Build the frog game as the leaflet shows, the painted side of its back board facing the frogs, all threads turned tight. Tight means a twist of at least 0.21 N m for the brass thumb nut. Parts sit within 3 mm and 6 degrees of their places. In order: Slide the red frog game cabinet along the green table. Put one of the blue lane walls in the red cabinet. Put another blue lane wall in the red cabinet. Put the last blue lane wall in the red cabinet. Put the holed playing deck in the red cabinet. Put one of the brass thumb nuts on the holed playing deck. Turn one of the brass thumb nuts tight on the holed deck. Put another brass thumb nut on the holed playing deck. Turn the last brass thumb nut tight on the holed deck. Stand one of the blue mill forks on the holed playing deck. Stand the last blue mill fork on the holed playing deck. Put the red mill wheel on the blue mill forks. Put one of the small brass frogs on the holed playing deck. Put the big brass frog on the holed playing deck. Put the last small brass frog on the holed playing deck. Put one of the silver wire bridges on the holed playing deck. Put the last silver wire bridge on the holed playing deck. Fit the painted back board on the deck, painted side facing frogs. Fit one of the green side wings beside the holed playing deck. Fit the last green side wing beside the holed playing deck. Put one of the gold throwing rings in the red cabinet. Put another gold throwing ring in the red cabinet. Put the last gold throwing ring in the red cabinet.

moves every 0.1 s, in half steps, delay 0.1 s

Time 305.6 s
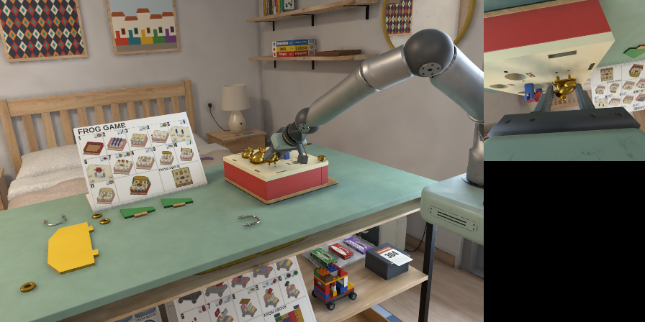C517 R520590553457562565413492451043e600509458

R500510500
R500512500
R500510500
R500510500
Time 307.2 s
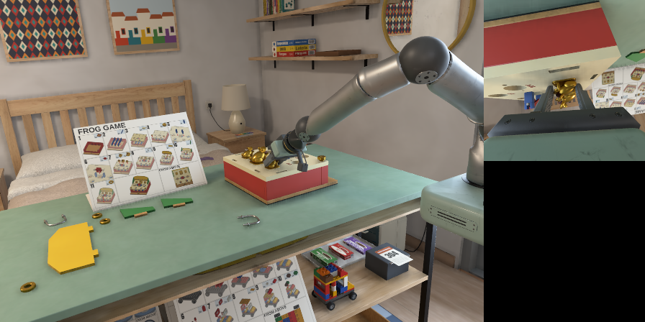C517 R520595553457562566413492451043e598511458

hold
hold
R504496495
R513484482
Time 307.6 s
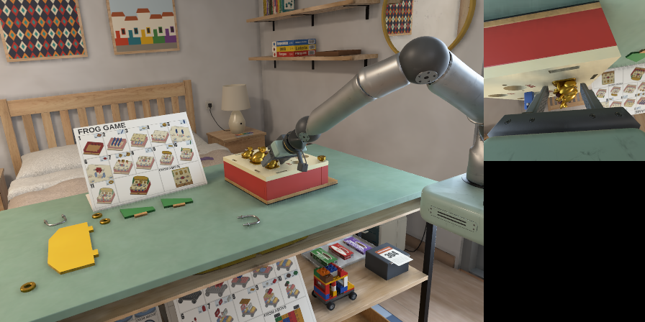C517 R520594553457562566413492451062e598511457

R520470463497502500500
R519454440492504507500
R509448430484508515518
R488460432470516525500
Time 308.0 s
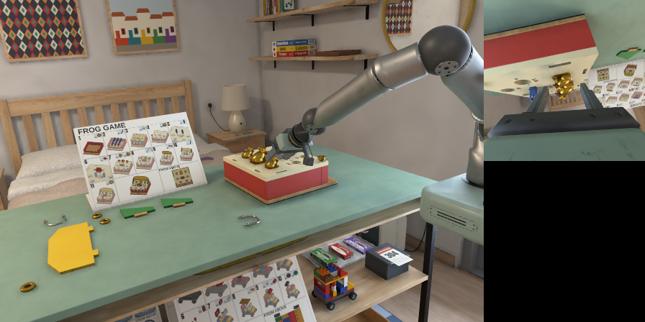C517 R524585541455564563413483455064e608504450

R474476444459522529500
R476490458456522530500
R484498468454522529500
R486502472453524530500e511458553
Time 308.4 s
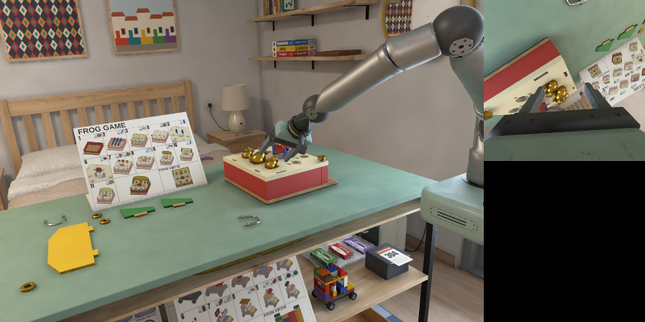C517 R519582531449571549414452481080e612495456

R486502472454524529500
R487502471454524526500
R486500472451524523500
R486500472450524521500
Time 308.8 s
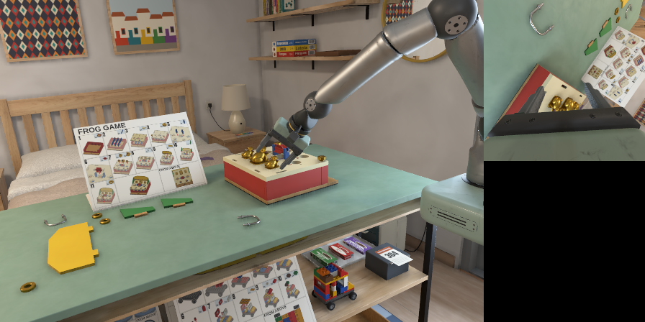C517 R516583525442574533426435518080e615487470

R486500472450526518500
R487500471449526515500
R487502471448526514500e504486560
R487510471447526511500
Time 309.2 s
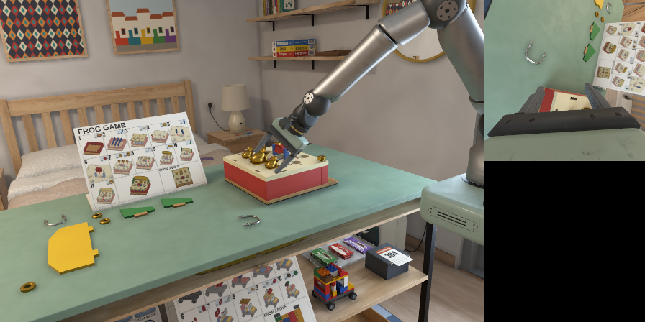C517 R513583518437576516443441557080e616482483

R485526469449524509500
R486548468447524508500e477514575
R487568471446524505500
R485586467449524502500
